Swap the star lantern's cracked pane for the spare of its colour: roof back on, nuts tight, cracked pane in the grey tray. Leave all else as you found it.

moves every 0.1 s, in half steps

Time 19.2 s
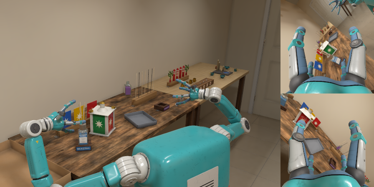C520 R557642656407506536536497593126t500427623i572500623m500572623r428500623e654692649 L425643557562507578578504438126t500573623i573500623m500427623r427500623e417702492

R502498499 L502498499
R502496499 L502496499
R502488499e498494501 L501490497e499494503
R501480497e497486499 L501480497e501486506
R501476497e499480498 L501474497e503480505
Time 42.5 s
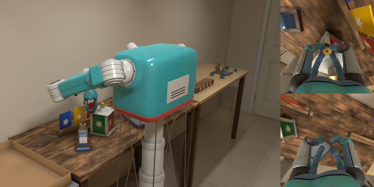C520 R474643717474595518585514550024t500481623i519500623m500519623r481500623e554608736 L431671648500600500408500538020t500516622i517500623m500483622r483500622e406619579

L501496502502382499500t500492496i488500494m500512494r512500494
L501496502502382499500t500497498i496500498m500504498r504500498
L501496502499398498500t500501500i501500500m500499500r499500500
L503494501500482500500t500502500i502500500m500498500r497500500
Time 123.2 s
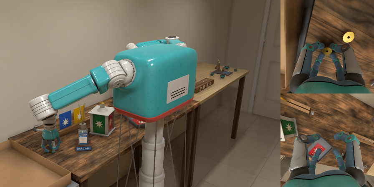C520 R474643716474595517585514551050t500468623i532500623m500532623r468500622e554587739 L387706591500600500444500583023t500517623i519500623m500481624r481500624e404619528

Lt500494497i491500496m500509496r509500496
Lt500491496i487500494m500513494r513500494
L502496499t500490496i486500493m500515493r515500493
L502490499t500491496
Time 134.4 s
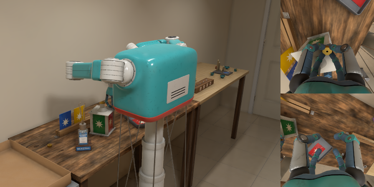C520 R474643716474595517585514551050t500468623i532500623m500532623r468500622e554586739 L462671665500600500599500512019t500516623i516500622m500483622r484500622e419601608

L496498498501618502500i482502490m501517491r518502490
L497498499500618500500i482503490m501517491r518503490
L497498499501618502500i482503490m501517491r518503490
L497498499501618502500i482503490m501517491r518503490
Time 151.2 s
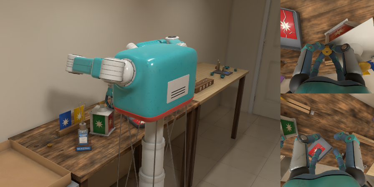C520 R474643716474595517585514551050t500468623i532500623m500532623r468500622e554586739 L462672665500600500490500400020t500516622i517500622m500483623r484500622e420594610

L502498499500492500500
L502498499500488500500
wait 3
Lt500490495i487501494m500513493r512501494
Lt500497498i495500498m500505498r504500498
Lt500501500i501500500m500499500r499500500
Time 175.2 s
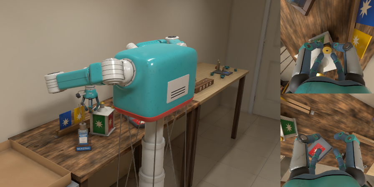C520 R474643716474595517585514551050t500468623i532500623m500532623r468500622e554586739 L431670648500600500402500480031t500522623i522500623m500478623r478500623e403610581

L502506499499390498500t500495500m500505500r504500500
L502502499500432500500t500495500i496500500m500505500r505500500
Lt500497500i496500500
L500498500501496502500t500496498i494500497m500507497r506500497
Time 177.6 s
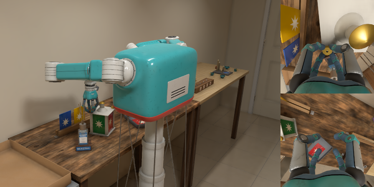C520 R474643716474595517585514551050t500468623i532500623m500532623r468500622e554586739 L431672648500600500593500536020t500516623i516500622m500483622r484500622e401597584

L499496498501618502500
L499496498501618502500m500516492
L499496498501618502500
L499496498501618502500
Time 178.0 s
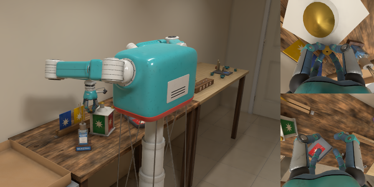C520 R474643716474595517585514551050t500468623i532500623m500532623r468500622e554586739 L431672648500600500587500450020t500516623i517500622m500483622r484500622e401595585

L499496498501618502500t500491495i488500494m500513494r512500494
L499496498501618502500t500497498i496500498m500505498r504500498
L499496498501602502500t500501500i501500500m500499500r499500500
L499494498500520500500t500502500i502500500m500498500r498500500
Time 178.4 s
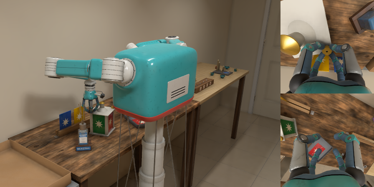C520 R474643716474595517585514551050t500468623i532500623m500532623r468500622e554586739 L431671648500600500520500402022t500517622i518500622m500482623r483500622e401592586

L501490497500432500500t500503500i503500500m500497500r497500500
L502488499500390500500t500503500r497500500e499498498
L502490499499382498500
L502492499499382498500t500502500
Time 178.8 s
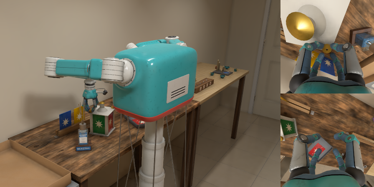C520 R474643716474595517585514551050t500468623i532500623m500532623r468500622e554586739 L431670648500600500577500437028t500520623i521500622m500480623r480500622e401592585

L502496499499382498500t500502500i501500500m500498500r498500500
L502498499500382500500r498500501
L502498499500382500500i501500501r498500501
L503498498500382500500i501500501r498500501
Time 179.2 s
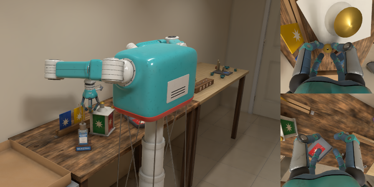C520 R474643716474595517585514551050t500468623i532500623m500532623r468500622e554586739 L431670648500600500598500521031t500522623i522500623m500478623r478500623e401595584

L502496499500382500500
L502496499499382498500
L502498499499382498500
L502498499500382500500
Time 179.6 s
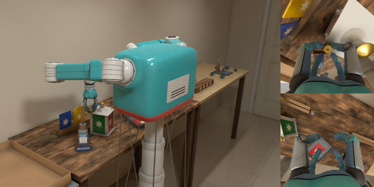C520 R474643716474595517585514551050t500468623i532500623m500532623r468500622e554586739 L431670648500600500545500589031t500522623i523500623m500478623r477500623e401598583

L502498499500382500500
L502496499500382500500
L502496499500382500500
L504498500500382500500e502510499
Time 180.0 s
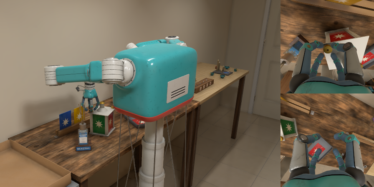C520 R474643716474595517585514551050t500468623i532500623m500532623r468500622e554586739 L431669648500600500458500591031t500522623i523500623m500478623r477500623e401602582

L502498499500382500500
L500496500500382500500
L502498499499382498500
L502502499499382498500
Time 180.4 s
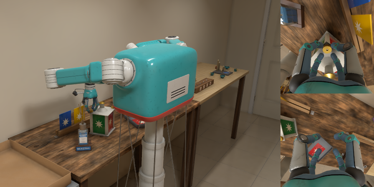C520 R474643716474595517585514551050t500468623i532500623m500532623r468500622e554586739 L431670648500600500403500524031t500522623i523500623m500478623r477500623e402605582

L502502499500380500500t500497501i495500500m500503501r504500500
L502504499500382500500t500496501m500504501r505500500
L502504499500392500500t500496500i494500500m500504500
L502502499500432500500t500495500i495500500m500506500r505500500
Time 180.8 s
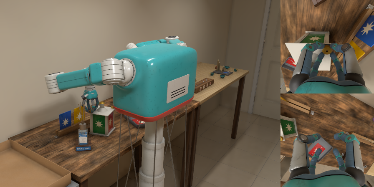C520 R474643716474595517585514551050t500468623i532500623m500532623r468500622e554586739 L431671648500600500419500441025t500519623i519500624m500480624r481500623e403610581

L502500499500476500500t500496498i494500497m500506497r505500498
Lt500492496i488500494m500512494r511500494
Lt500488493i481500489m500518490r518500490
L500498500500508500500t500488494m500519490r518500490
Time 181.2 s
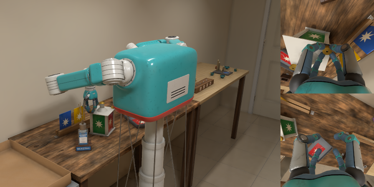C520 R474643716474595517585514551050t500468623i532500623m500532623r468500622e554586739 L431671648500600500426500433020t500516622i517500623m500483623r483500622e403611581

L500496500500550500500
L500496500501594502500
L499496498501614502500
L501496497500618500500
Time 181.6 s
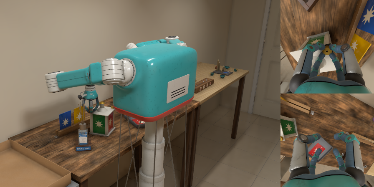C520 R474643716474595517585514551050t500468623i532500623m500532623r468500622e554586739 L431671648500600500401500485020t500516622i516500622m500483622r483500622e402608581

L501496497500618500500
L501496497501618502500
L501496497501618502500
L501496497501618502500
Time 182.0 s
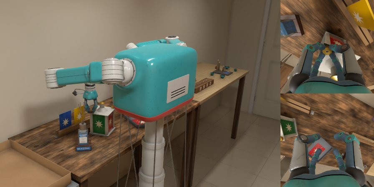C520 R474643716474595517585514551050t500468623i532500623m500532623r468500622e554586739 L431671648500600500427500568020t500516622i516500622m500483622r483500622e402604582

L501496497500618500500
L501496497500618500500
L501496497501618502500
L501496497501620502500
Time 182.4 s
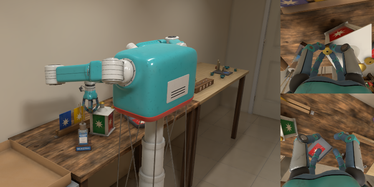C520 R474643716474595517585514551050t500468623i532500623m500532623r468500622e554586739 L431671648500600500496500600020t500516622i516500622m500484622r483500622e401600583

L501496497500618500500
L501496497500618500500
L501496497501618502500
L501496497501618502500e500478507
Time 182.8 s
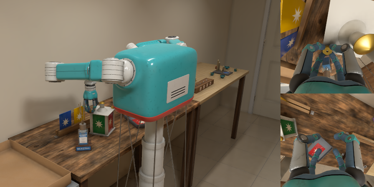C520 R474643716474595517585514551050t500468623i532500623m500532623r468500622e554586739 L431671648500600500583500556020t500516623i516500622m500484622r483500622e401597584

L501496497501618502500
L499498498500618500500
L498498497500618500500
L500496496501618502500
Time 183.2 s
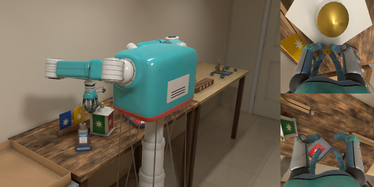C520 R474643716474595517585514551050t500468623i532500623m500532623r468500622e554586739 L431671648500600500596500470020t500516623i516500622m500484622r484500622e401594585

L501496497501618502500
L499498498499618503500
L499498498501618502500
L499496498500610500500t500488493i482501490m500517491r516501492
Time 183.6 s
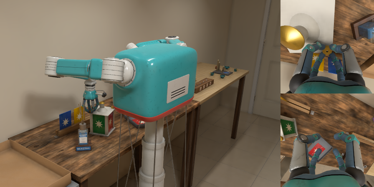C520 R475643716474595517585514551050t500468623i532500623m500532623r468500622e554586739 L431672648500600500538500407020t500516623i517500623m500484622r484500622e401592586

L499496498500570500500
L501498497501526502500
L502498499500498500500
hold
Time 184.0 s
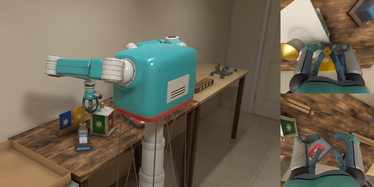C520 R474643716474595517585514551050t500468623i532500623m500532623r468500622e554586739 L431672648500600500510500400020t500516622i517500623m500483622r484500622e401591586

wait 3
Lt500490495i484501492m501515492r514501493
Lt500496498i493500497m500507497r506500497
Lt500501500i501500500m500499500r499500500
Lt500502500i502500500m500498500r498500500
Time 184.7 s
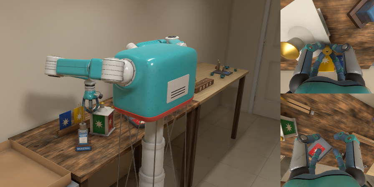C520 R474643716474595517585514551050t500468623i532500623m500532623r468500622e554586739 L431672648501600500511500401022t500518622i518500623m500482623r482500622e401591586

Lt500503500i503500500m500497500r497500500
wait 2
Lt500501500i502500500m500498500r498500500
Lt500502500i502500500m500498500
L502492499t500502501i502500500r498500501
L501486497m500498500
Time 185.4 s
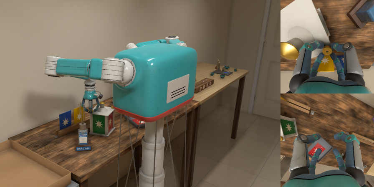C520 R474643716474595517585514551050t500468623i532500623m500532623r468500622e554586739 L431671648501600500510500401030t500521622i522500623m500479623r479500622e401591586

L501474497
L502462499500498500500r499500500
L500448500500490500500
L497438499501478502500
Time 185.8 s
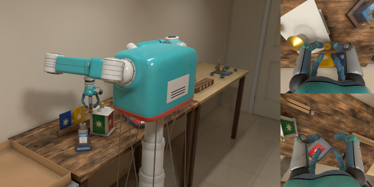C520 R474643716474595517585514551050t500468623i532500623m500532623r468500622e554586739 L431664648500600500514500401032t500522623i522500623m500477623r478500623e401587585

L496434500504460502500
L490436499506442501500t500503500i503500500m500498500r497500500
L481446500510424501500t500509500i509500500m500491500r491500500
L473458502514412501500t500509500i509500500
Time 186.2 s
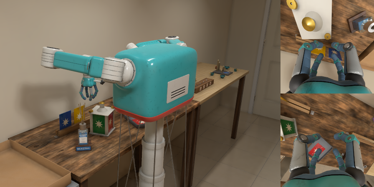C520 R474643716474595517585514551050t500468623i532500623m500532623r468500622e554586739 L428651648498600505554505416037t500525623i525500623m500475623r475500623e399579581

L464468503519408500500
L460474504522406501500
L457482503524406497500
L454486505527406495500e491500470
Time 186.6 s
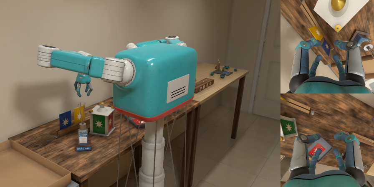C520 R474643716474595517585514551050t500468623i532500623m500532623r468500622e554586739 L419645649490598517595514473050t500532623i531500623m500469623r469500623e397577574

L452488506527408490500e492502472
L454488505526410489500e492506472
L458490505523418488500e494512478
L464490503519432486500e496512486
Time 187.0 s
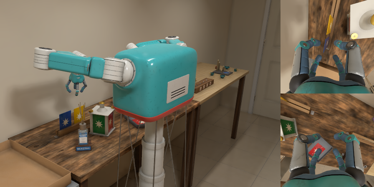C520 R474643716474595517585514551050t500468623i532500623m500532623r468500622e554586739 L408643651482595527591506540050t500532623i531500623m500468623r468500623e395578569

L473492502514452489500e497506488
L484494501509468492500
L496496500504484495500
L500496500
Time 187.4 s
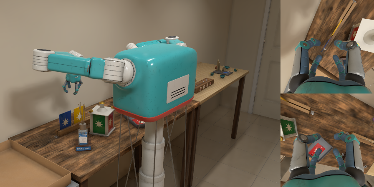C520 R474643716474595517585514551050t500468623i532500623m500532623r468500622e554586739 L404642652481594529577496563050t500532623i531500623m500468623r468500623e395579567

hold
hold
hold
hold
